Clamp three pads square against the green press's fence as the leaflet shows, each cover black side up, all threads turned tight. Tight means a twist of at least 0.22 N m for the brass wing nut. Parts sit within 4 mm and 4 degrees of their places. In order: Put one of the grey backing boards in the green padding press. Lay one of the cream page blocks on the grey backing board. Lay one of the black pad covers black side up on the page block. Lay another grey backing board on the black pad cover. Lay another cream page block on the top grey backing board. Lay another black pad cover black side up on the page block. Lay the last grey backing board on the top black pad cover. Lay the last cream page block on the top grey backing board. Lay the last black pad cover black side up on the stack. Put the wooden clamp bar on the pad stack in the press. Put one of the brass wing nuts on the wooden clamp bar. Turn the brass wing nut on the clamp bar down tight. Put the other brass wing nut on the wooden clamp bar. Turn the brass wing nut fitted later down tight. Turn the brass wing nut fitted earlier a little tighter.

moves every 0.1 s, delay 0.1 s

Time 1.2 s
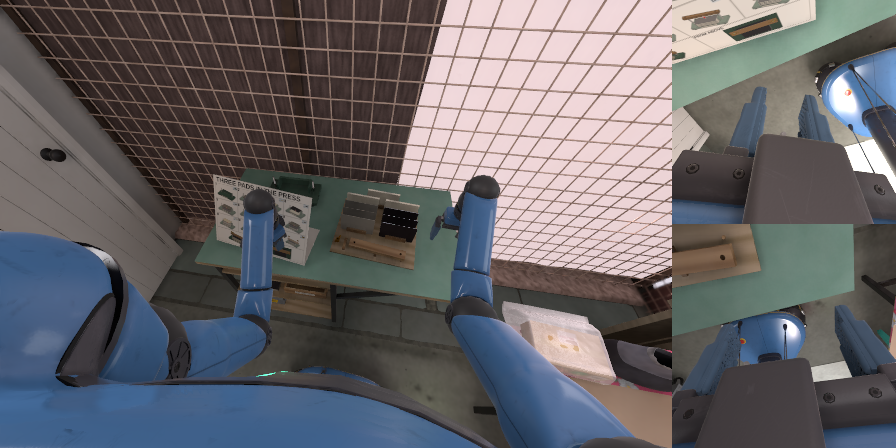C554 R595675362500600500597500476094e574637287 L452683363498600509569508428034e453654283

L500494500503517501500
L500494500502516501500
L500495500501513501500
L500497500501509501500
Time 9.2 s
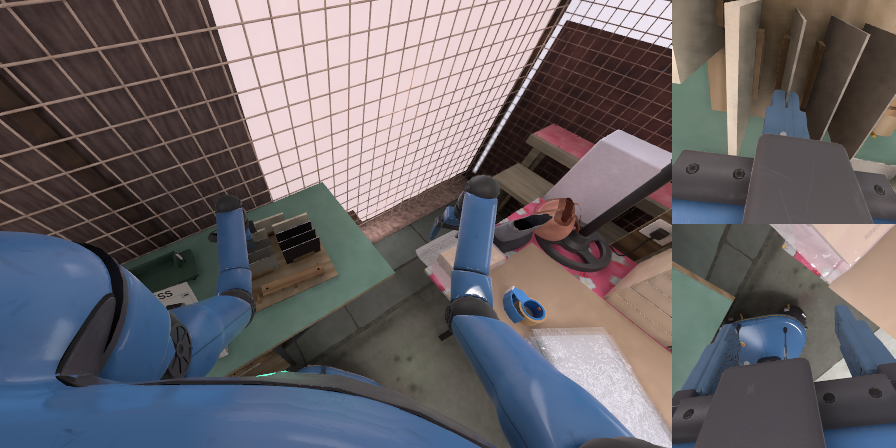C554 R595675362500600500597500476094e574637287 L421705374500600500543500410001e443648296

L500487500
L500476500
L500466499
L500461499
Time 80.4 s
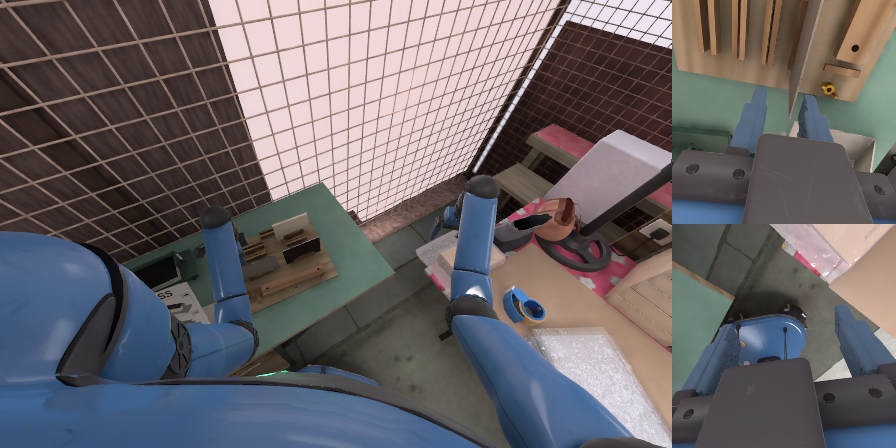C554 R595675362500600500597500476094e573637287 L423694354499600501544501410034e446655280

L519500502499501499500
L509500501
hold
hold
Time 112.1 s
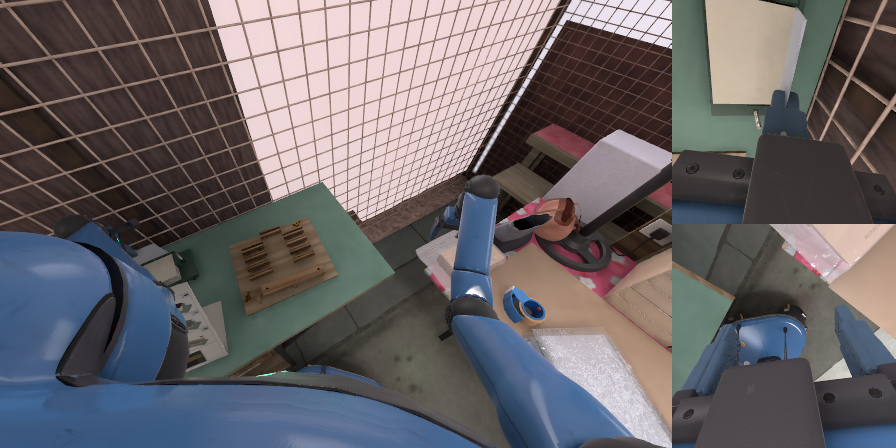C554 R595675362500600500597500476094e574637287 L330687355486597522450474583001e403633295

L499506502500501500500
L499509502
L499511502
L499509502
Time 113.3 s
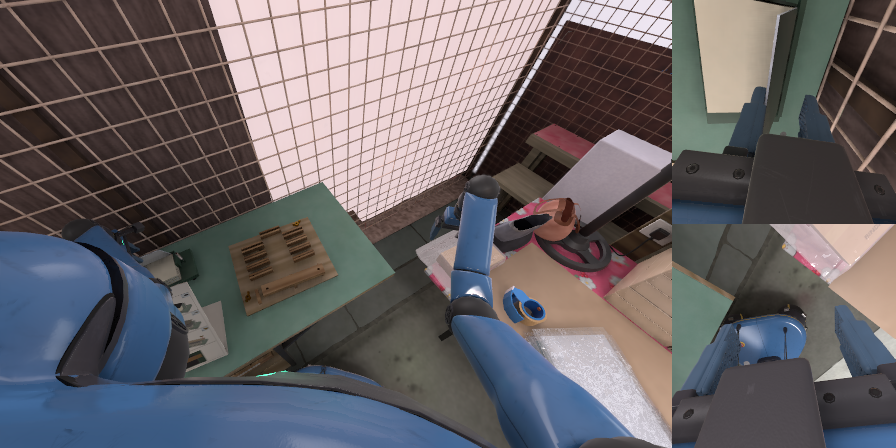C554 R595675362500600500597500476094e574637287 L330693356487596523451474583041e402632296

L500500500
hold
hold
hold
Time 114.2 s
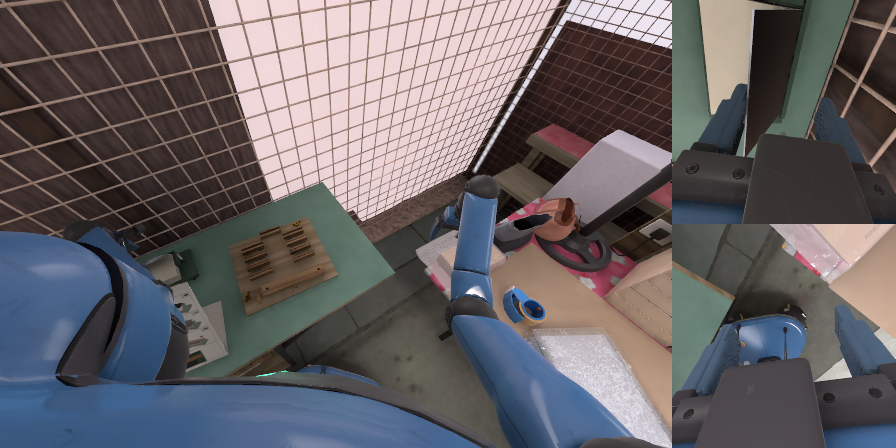C554 R595675362500600500597500476094e574637287 L330694355487597522451475583067e403633295

L507513488498500498500
L506515489497500498500
L505514492
L504514493498500499500
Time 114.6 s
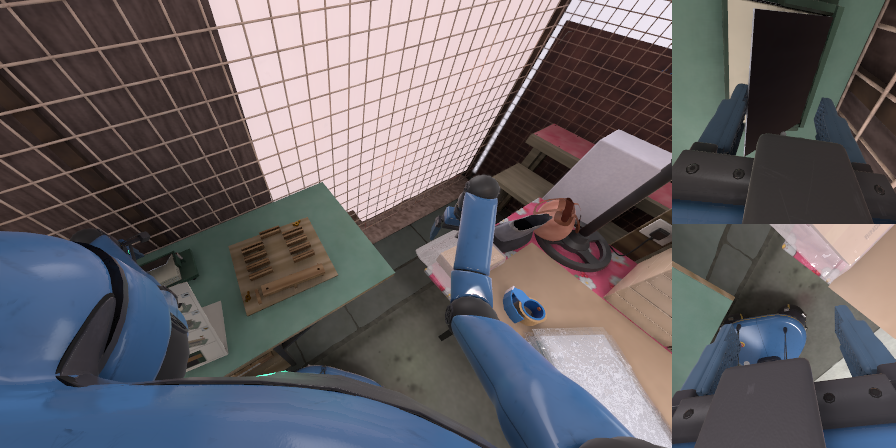C554 R595675362500600500597500476094e573637287 L333700350490598518450479584067e404635293

L504514494498500499500
L503513495498500499500
L502511496
L501508498499500500500
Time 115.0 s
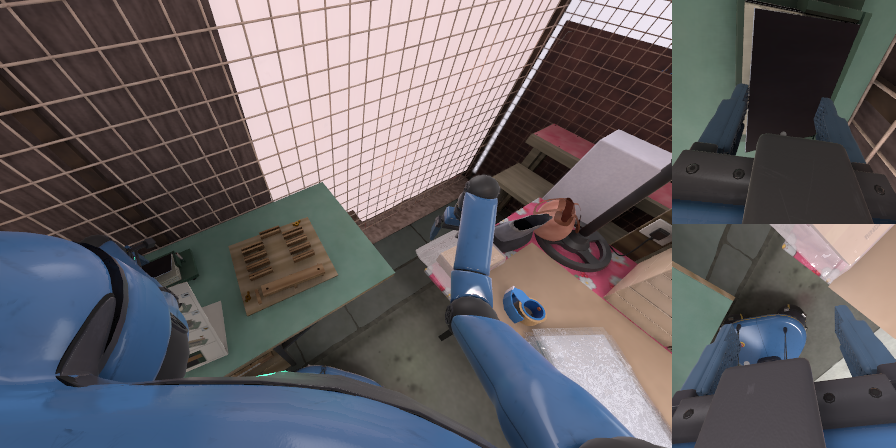C554 R595675362500600500597500476094e574637287 L335707347491598515450482585067e405635293

L501508499499500500500
L501509499
L502506497
L503501495
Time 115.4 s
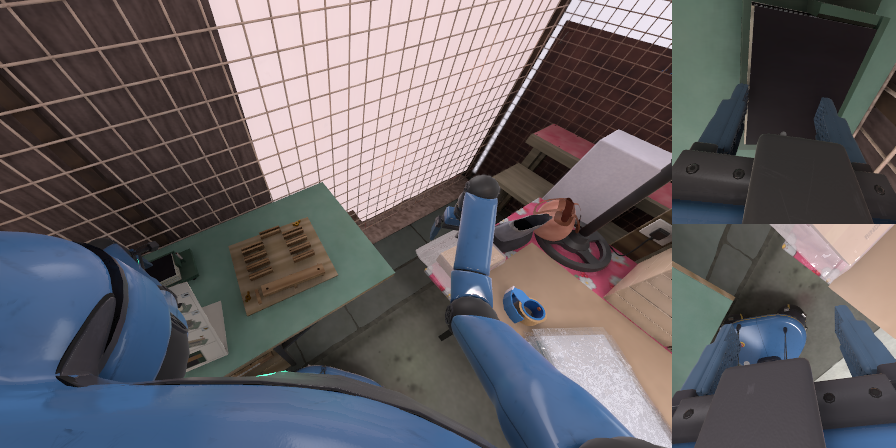C554 R595675362500600500597500476094e574637287 L336711346492599514450484585067e404635293

hold
hold
hold
hold
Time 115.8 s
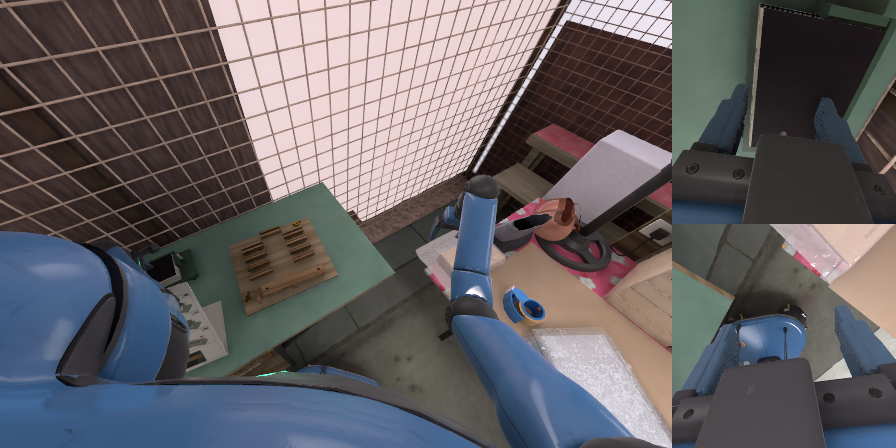C554 R595675362500600500597500476094e573637287 L336711345491599514450484585067e405636292

L500492500
L500484500500500499493
L504475500
L510470501499500500500
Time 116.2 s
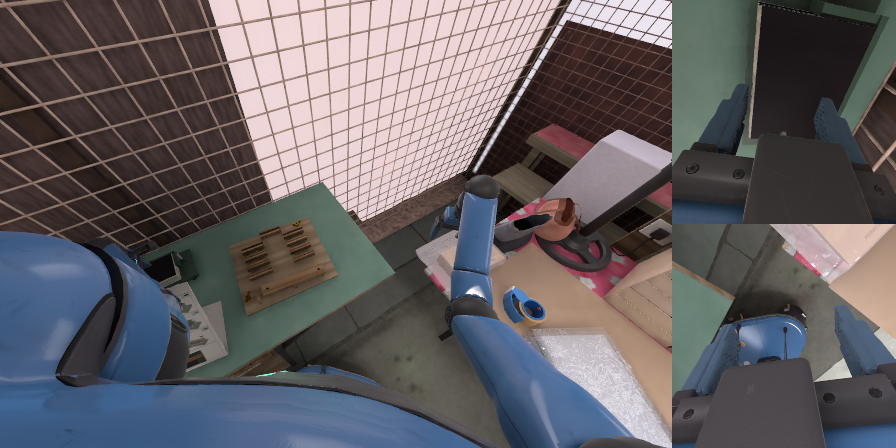C554 R595675362500600500597500476094e574637287 L337706345492599514449484585067e406637292

L524477503499501500500
L539488505499501499500
L548495506498501499500
L552497507498501499500
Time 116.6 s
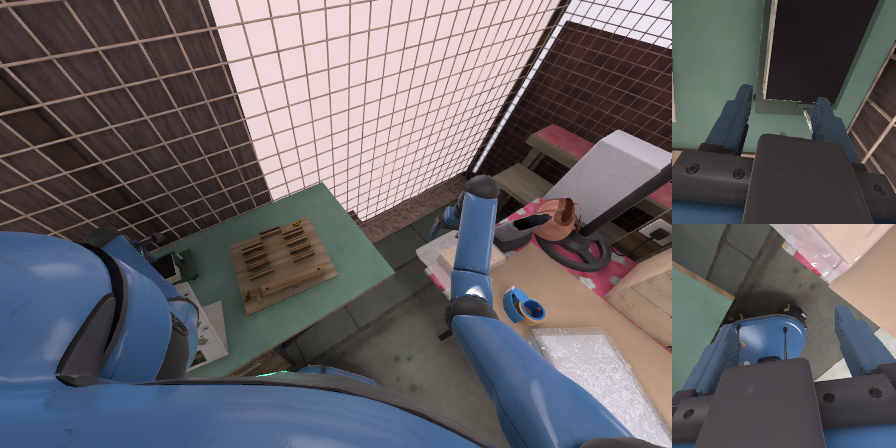C554 R595675362500600500597500476094e574637287 L349698347492599513450485586060e414642290

L553498507498501499500
L553498507498501498500
L553498507498502498500
L553499507
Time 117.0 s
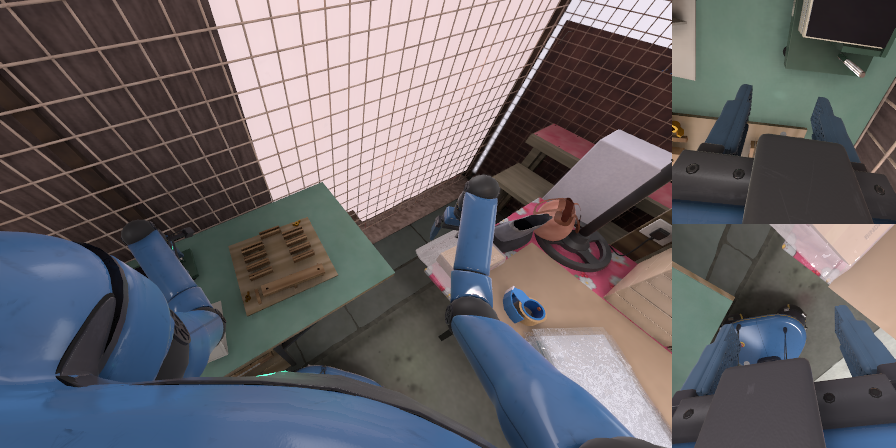C554 R595675362500600500597500476094e573637287 L372696350494599510452488587060e428649286

L553499507498501499500
L553498507498501498500
L553498507499502498500
L553498507499502499500
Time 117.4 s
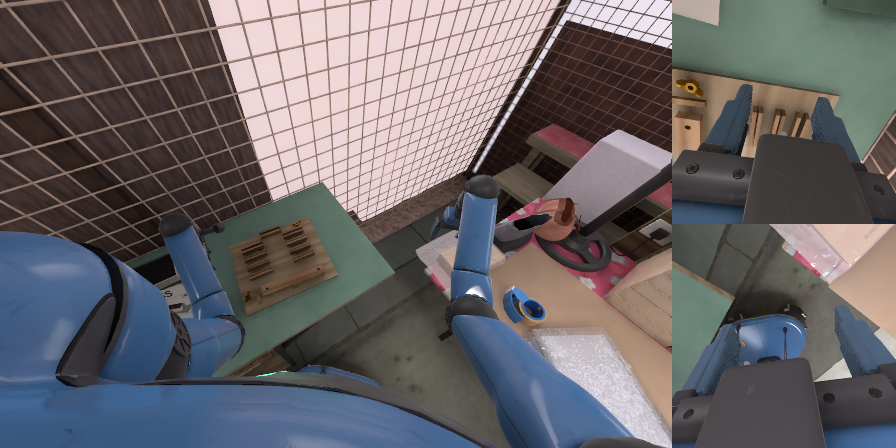C554 R595675362500600500597500476094e573637287 L396695353495600508453491588060e438653282

L552498507498501499500
L552498508498501498500
L553498507498501498500
L553497507499501499500
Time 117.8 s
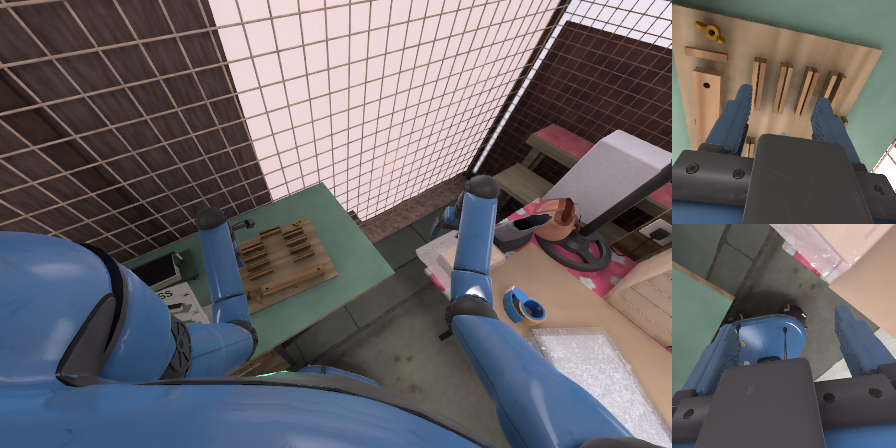C554 R595675362500600500597500476094e573637287 L416695356497600506455493589060e445654280

L552498507499502499500
L552498507498502498500
L552497508498501498500
L553497508
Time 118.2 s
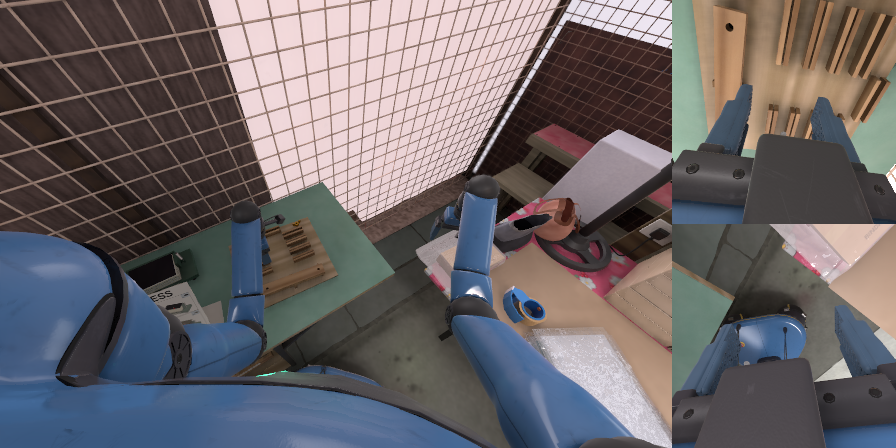C554 R595675362500600500597500476094e573637287 L443694359498600503457497590060e450655280

L553497508499501499500
L552498507498502498500
L552498507498502498500
L552497507
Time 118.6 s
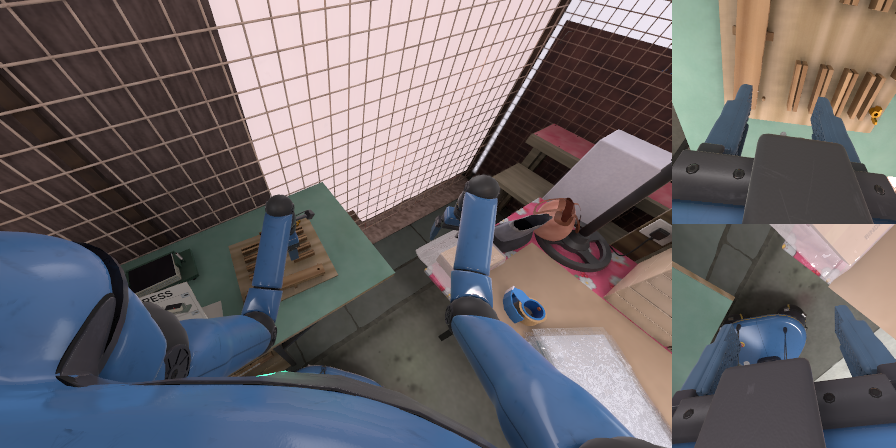C554 R595675362500600500597500476094e573637287 L466693363499600500459499591060e456653285

L550497507499501499500
L546498506498501498500
L534498505
L521498503500501499500
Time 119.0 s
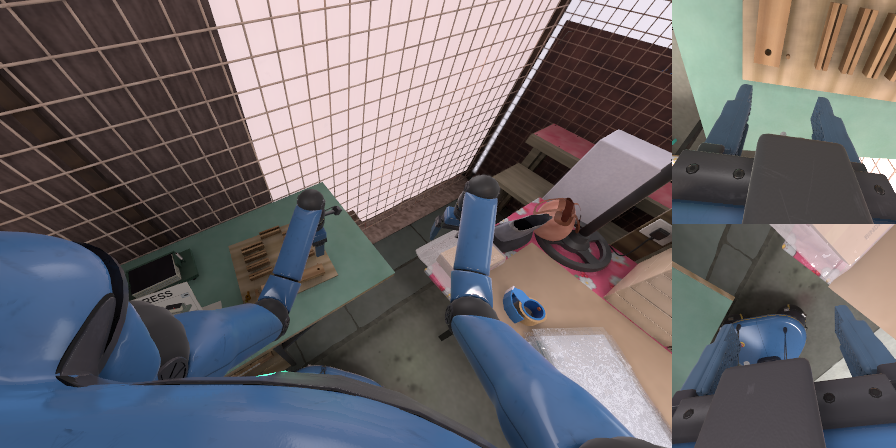C554 R595675362500600500597500476094e573637287 L487692365500600498460502592060e463651291

L509499501
hold
hold
hold
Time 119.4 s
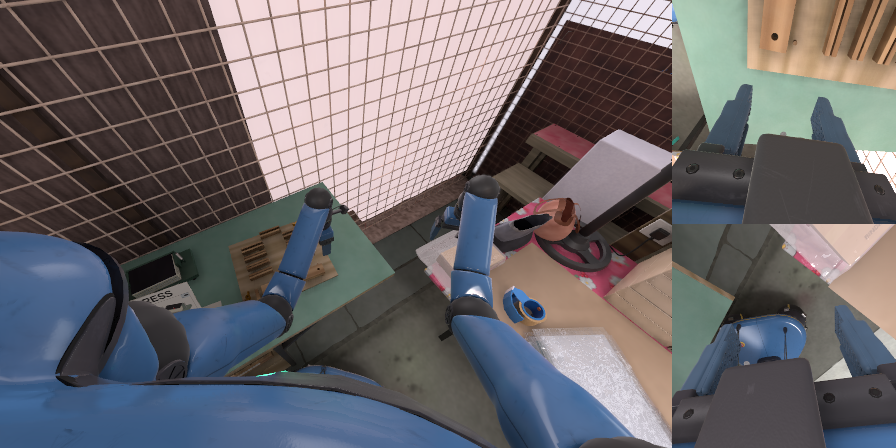C554 R595675362500600500597500476094e574637287 L491691366501600498461502592060e465650293

B499501500
B495505500
L500499500 B487512500
B478521499
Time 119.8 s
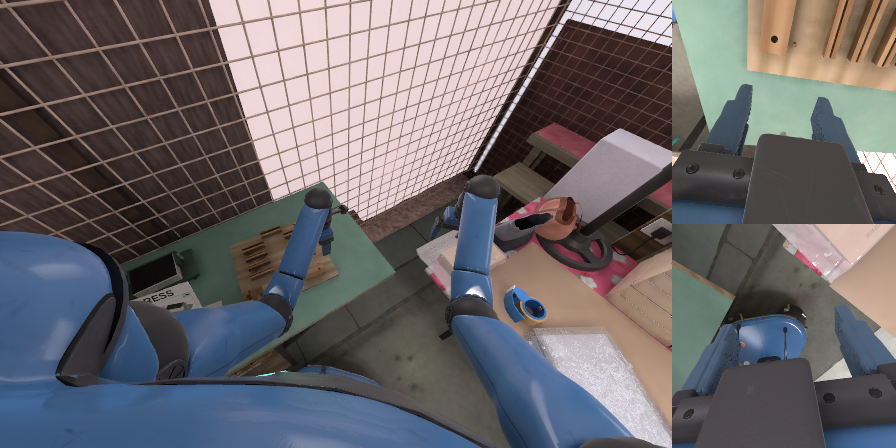C554 R594676361500600500597500476094e573637287 L490692366501600498461502592060e464650293

B472528499
B468531500
B467532500
B469530499
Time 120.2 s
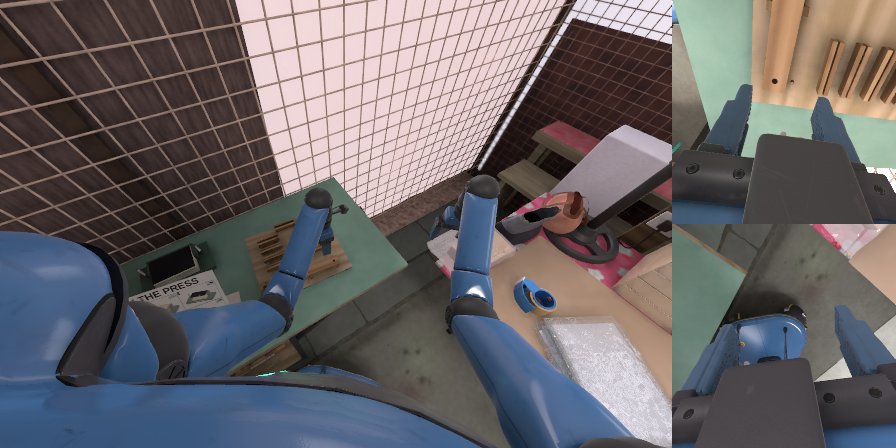C554 R595675362500600500597500476094e574637287 L491691366501600498461502592060e465650293

B474525499
B482517500
B491508500
hold
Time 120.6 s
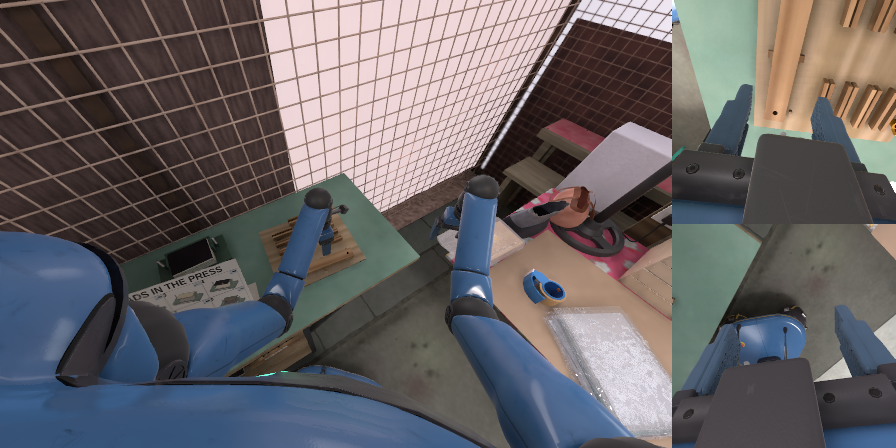C554 R595675362500600500597500476094e575637289 L492691366501600498461502592060e467650294

hold
hold
hold
hold
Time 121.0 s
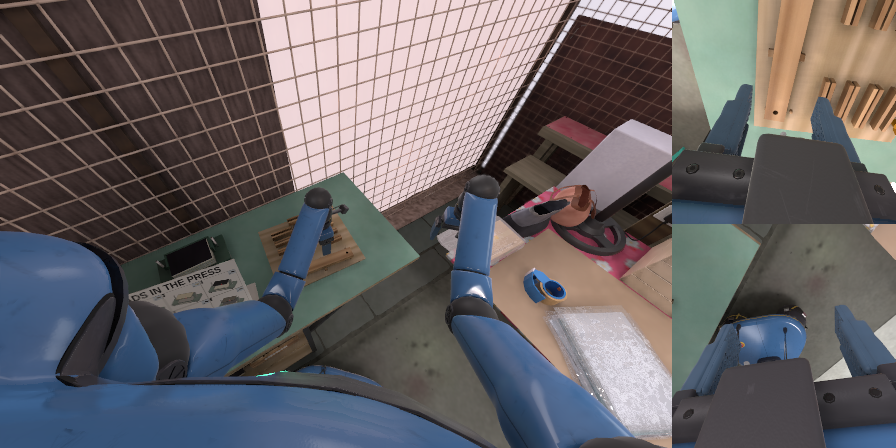C554 R594676361500600500597500476094e573637287 L491691366501600498461502592060e464650293

hold
hold
hold
hold
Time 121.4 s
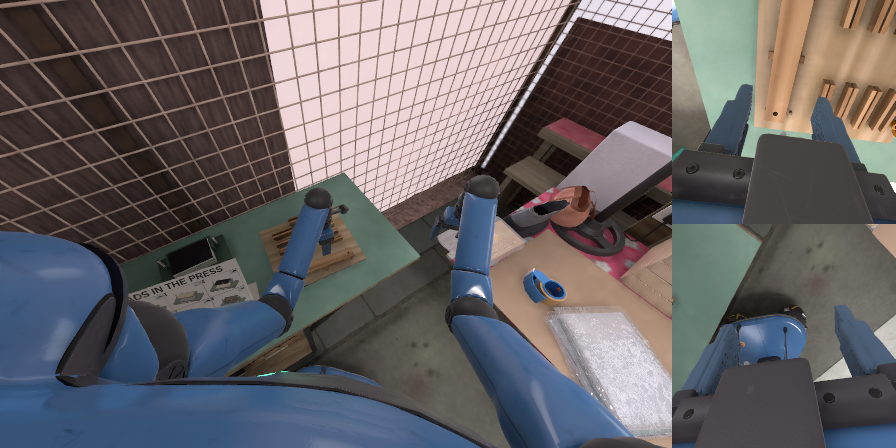C554 R595675362500600500597500476094e574637288 L491691366501600498461502592060e465650294

R500503500 L500503500
R499508500e500509500 L500509500e500509500
R499514499e500516500 L499514499e500516500
R500514499e500517500 L499514499e500517500
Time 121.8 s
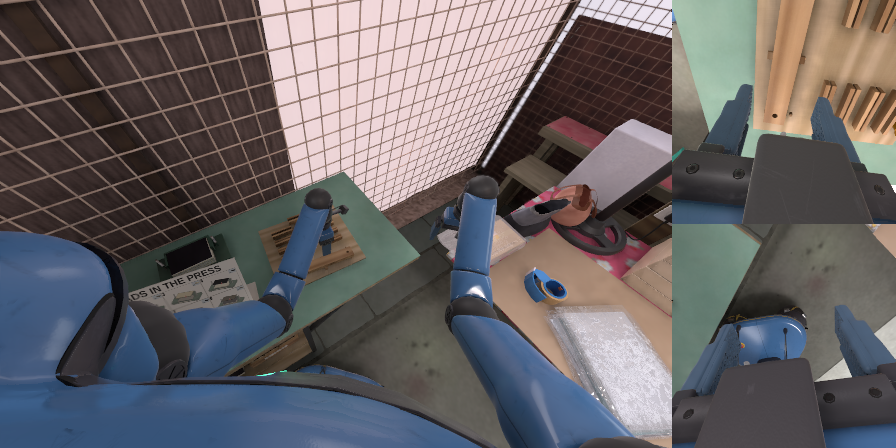C554 R595676362500600500597500476094e573636287 L491692366501600498461502592060e465648293

R501509500e500510500 L500509501e500510500
hold
hold
L500499499
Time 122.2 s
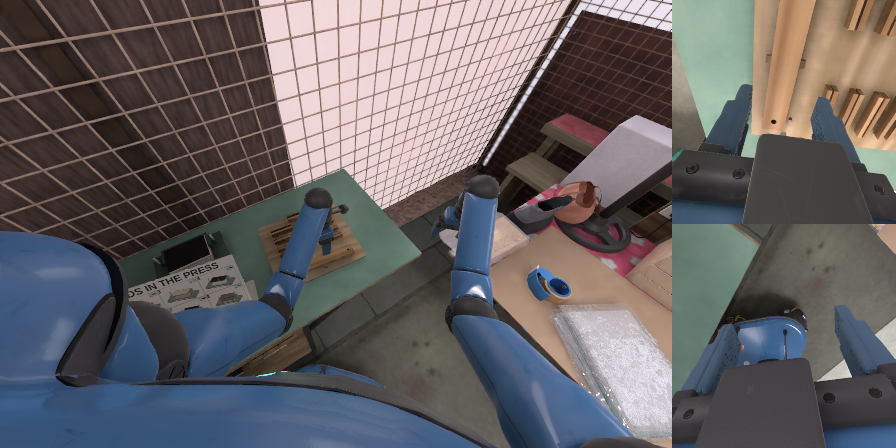C554 R595675361500600500597500476094e573637287 L491691366501600498461502592060e465650293

hold
hold
L499512499
L499523499
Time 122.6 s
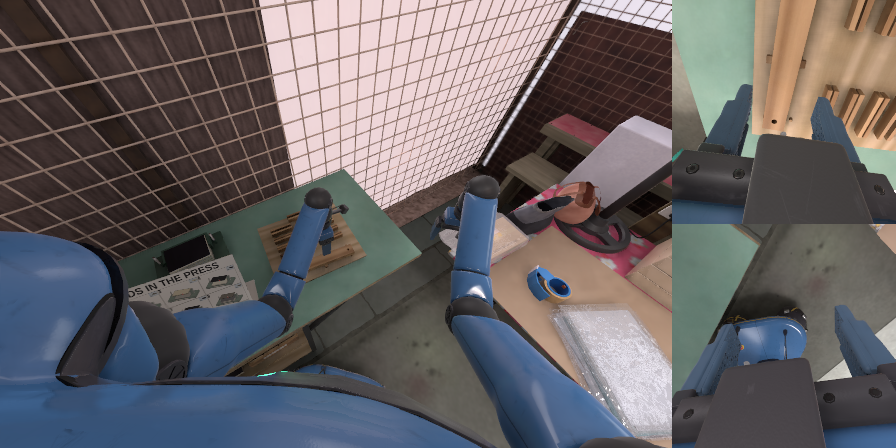C554 R595675362500600500597500476094e574637287 L491692366501600498461502592060e465650293

L499527500
L499526500
L500520499
L500513500
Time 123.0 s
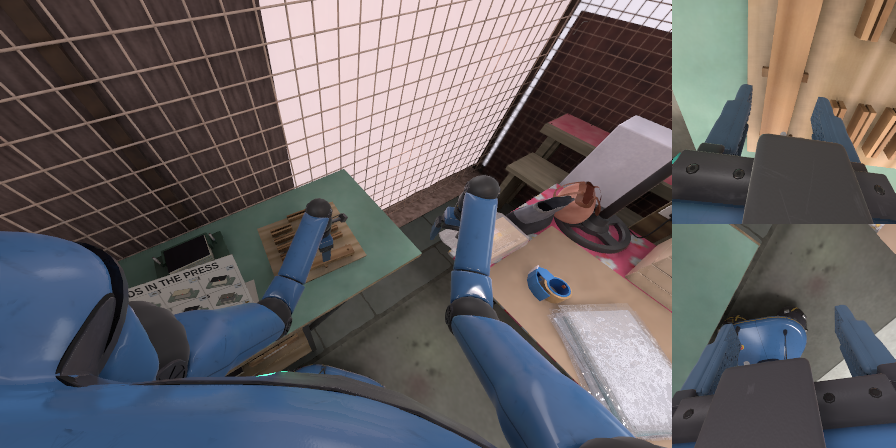C554 R595675361500600500597500476094e574637287 L491704366501600498461502592060e464650292

L500506500
hold
hold
hold
L500505499500500501500
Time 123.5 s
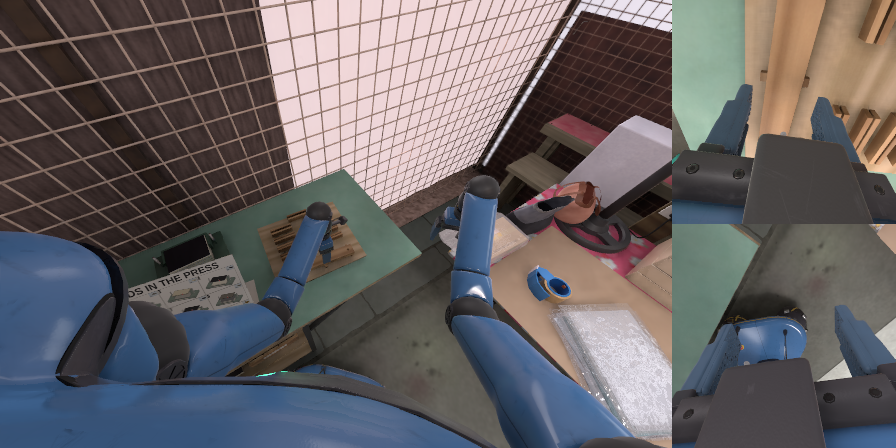C554 R595675361500600500597500476094e573637287 L491706366501600498461502592060e464650291

L501512499
L502516500
L501516500
L500515500
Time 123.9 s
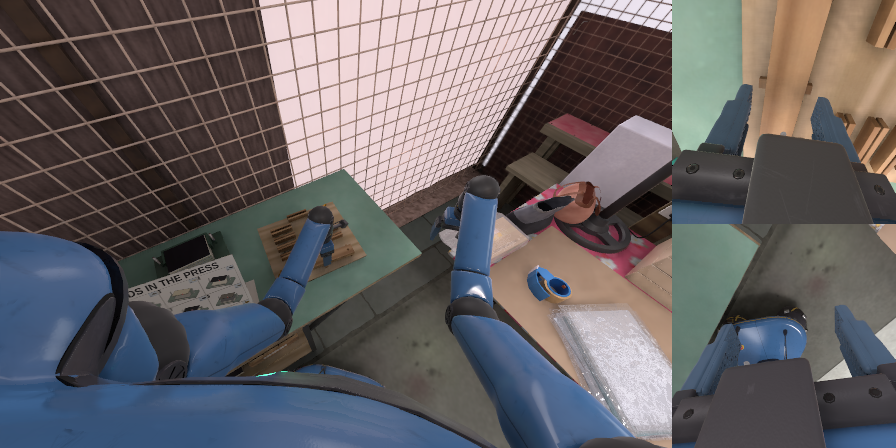C554 R595675361500600500597500476094e574637287 L491711366500600498461502592060e465650292

L500514500
L500510500
L500505500
hold
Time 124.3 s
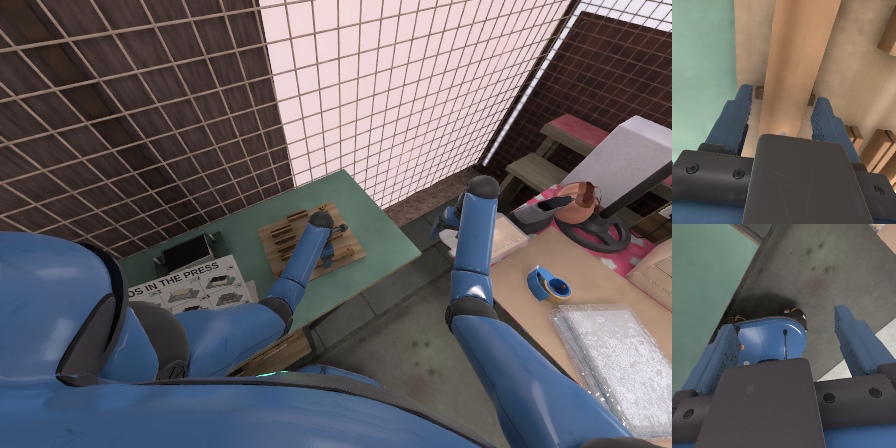C554 R595675361500600500597500476094e574637287 L491717366500600498461502592060e465650292

L500500500
L500500500500500500460
L500500499500500500460
L500499500500500500460
hold
L500500500500500500460
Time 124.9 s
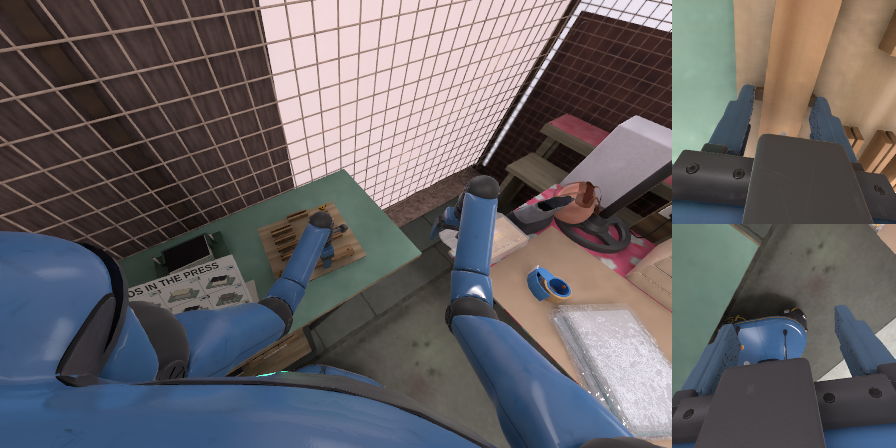C554 R595675361500600500597500476094e574637287 L491717366500600498461502592049e465650292

L500500499500500500490
L500500499500500500490
L500500500500500500490
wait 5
L500494500
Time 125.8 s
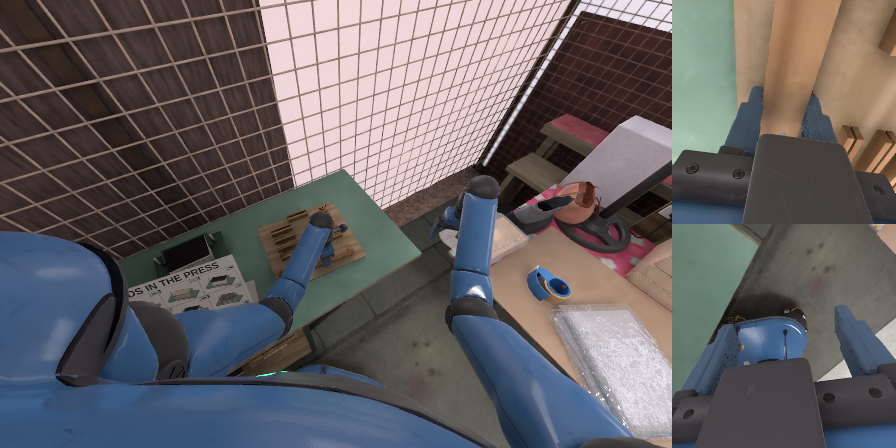C554 R595675362500600500597500476094e574637287 L491717366500600498461502592039e465650292

L500487500
L500476500
L500466499
L500460499
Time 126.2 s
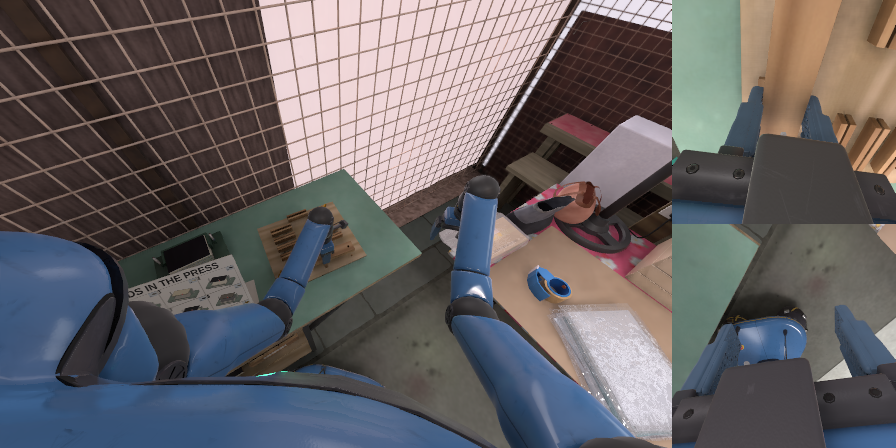C554 R595675361500600500597500476094e574637287 L491709366500600498461502592039e465650291

L498459499
L490464500
L480470501500499500500
L466479502501499500500
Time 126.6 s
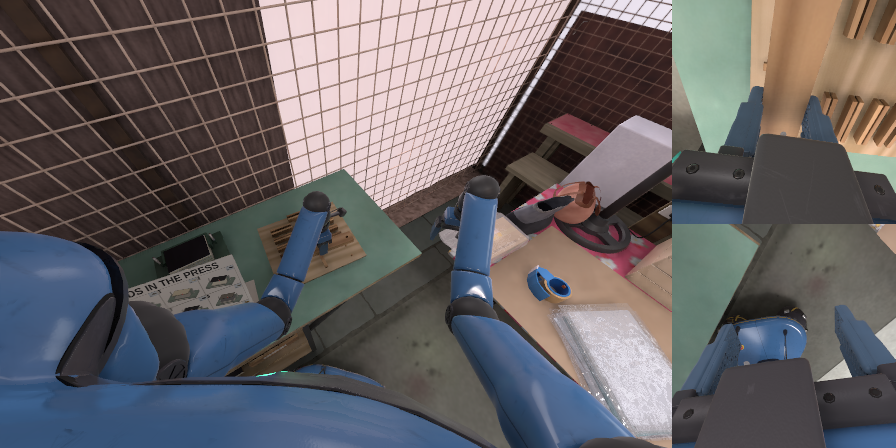C554 R595675361500600500597500476094e573637287 L488693366500600499461501592039e464650292

R499499500 L455486503502499500500
L450489503503498500500
L449488503504498500500
L450488503505498501500
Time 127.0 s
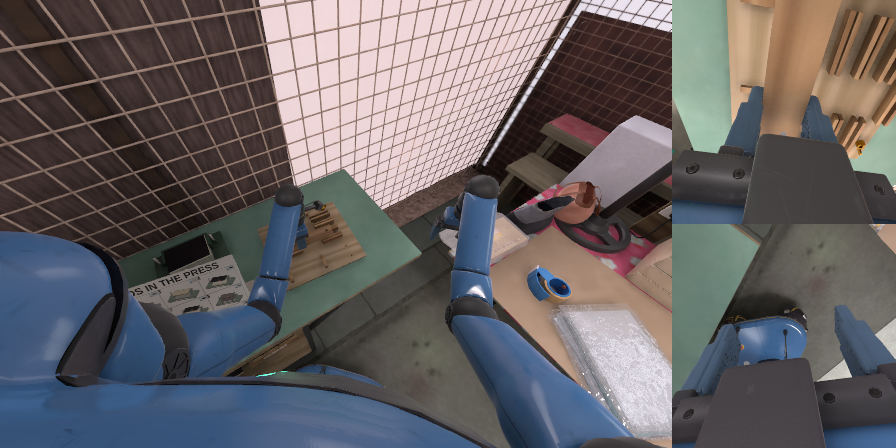C554 R595675362500600500597500476094e574637287 L468686367501600502458498591039e458651290

L450489503505498501500
L450489503504499501500
L449489503504499502500
L449491503503498502500
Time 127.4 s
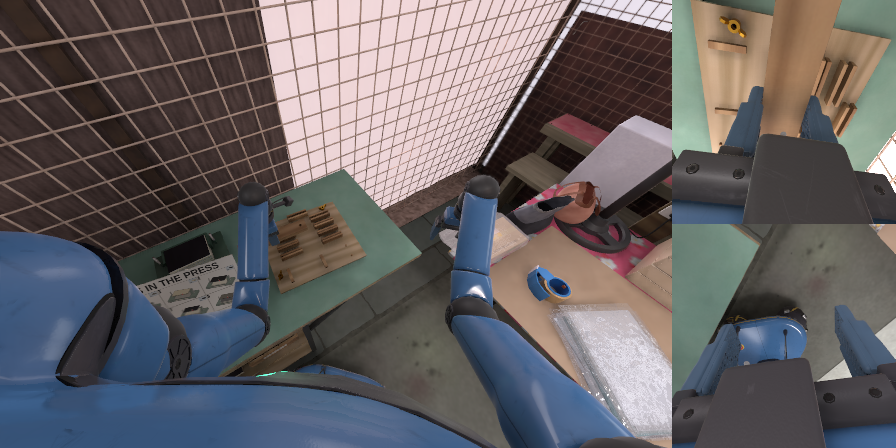C554 R595675362500600500597500476094e573637287 L446681369500600509456492590039e452652289

L449492503501498502500
L450496502499499502500
L450500501497498501500
L450504501495498500500
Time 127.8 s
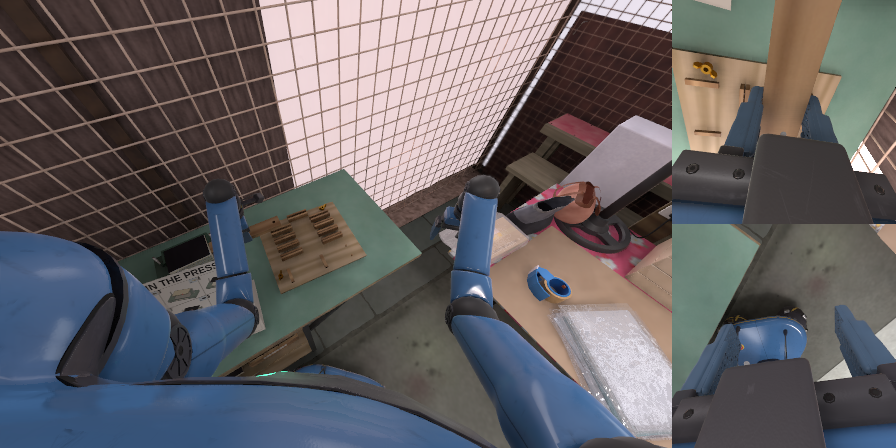C554 R595675362500600500597500476094e574637287 L423679370498599510455490589039e445651292

L451507500493499499500
L451509500494499499500
L451510501496498499500
L450511502498498499500
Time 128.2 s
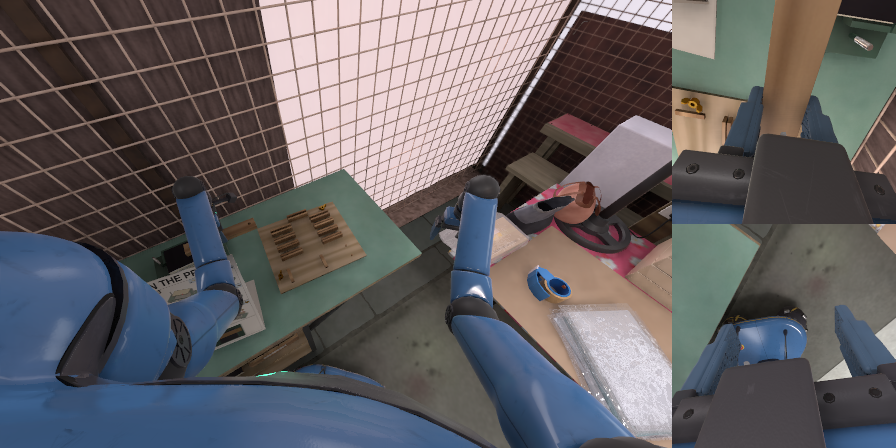C554 R595675361500600500597500476094e574637287 L401683370500600501452499588039e435646299

L450511502500498500500
L450510502
L450510502501499501500
L451511503501498501500
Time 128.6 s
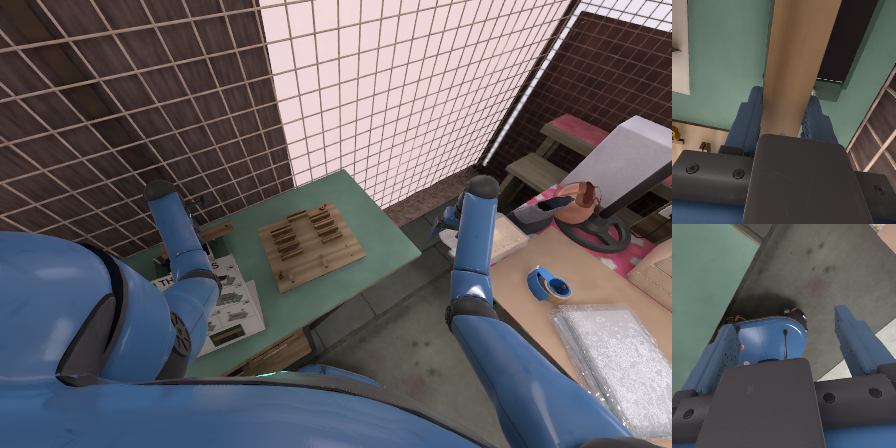C554 R595675362500600500597500476094e574637287 L378688371501600500450501587039e424639304

L453512503
L465513502
L480514501
L493509501
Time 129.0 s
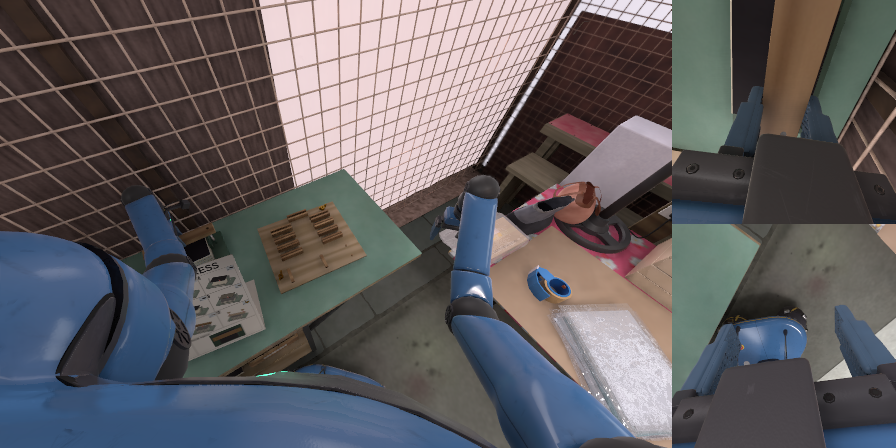C554 R595675361500600500597500476094e574637287 L362693371501600500449500586039e412629310

L499502500500499500500
L501499500500499500500
hold
L500500500
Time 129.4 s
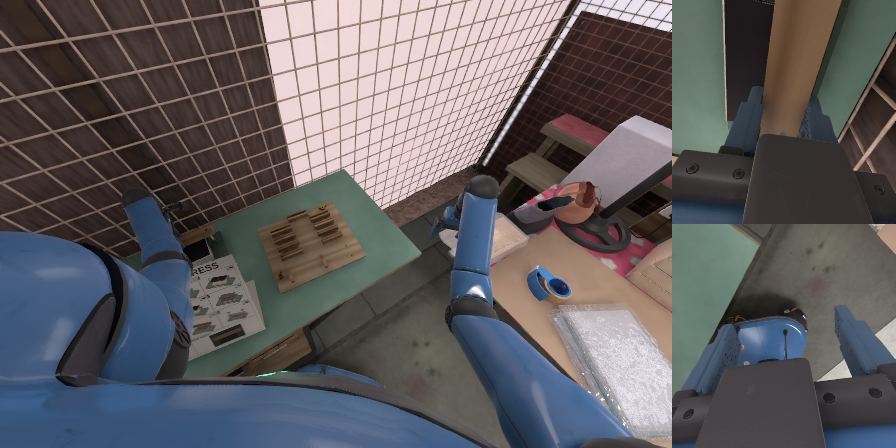C554 R595675362500600500597500476094e573637287 L360696372500600500448500585039e410627311

L500502500500500501500
L500503501
L500503501500500501500
L500503500
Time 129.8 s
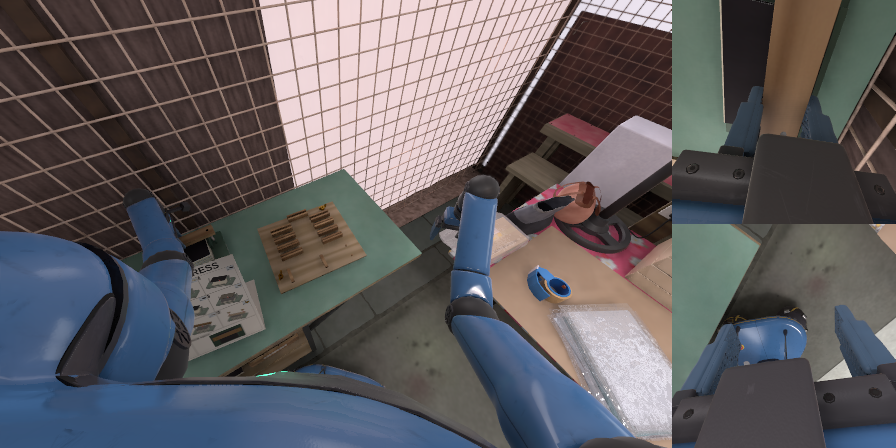C554 R595675362500600500597500476094e574637287 L360697372499600500448500586039e411628311

L500504500
L500505500
L500504500
L500504500
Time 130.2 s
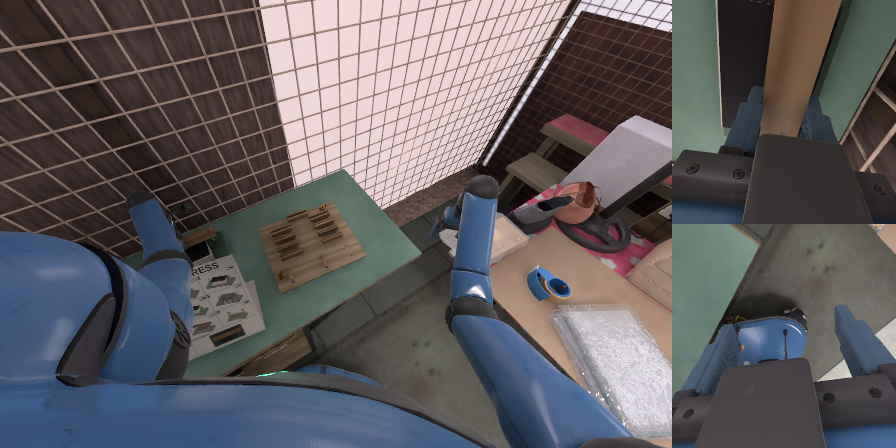C554 R595675362500600500597500476094e574637287 L360699372499600500448499586039e410627311

L500504500
L500504500
L500504500
L500505500
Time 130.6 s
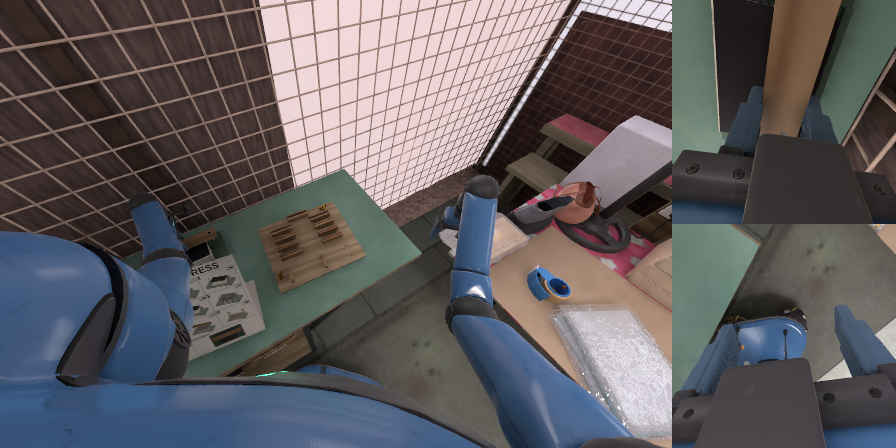C554 R595675362500600500597500476094e574637287 L360702372499600500448499586039e410626312

L500504500
L500504499
L500504499
L500505500
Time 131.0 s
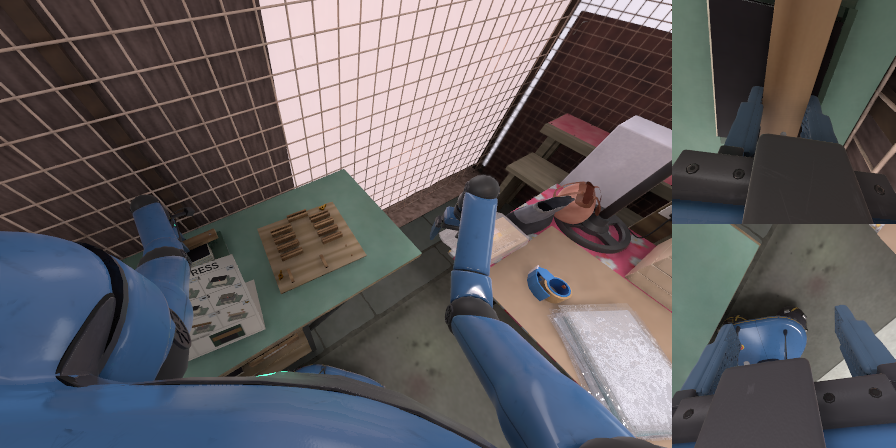C554 R595675362500600500597500476094e574637287 L360704372499600500448499586039e410626312

L500504500
L500503500
L500502500
L500502500
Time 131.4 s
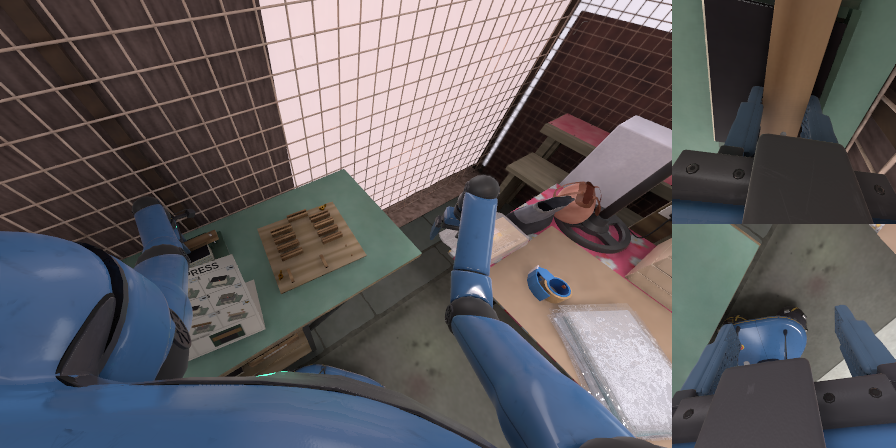C554 R595675362500600500597500476094e574637287 L360706372499600500448499586039e409625313

hold
hold
hold
L500500500
hold
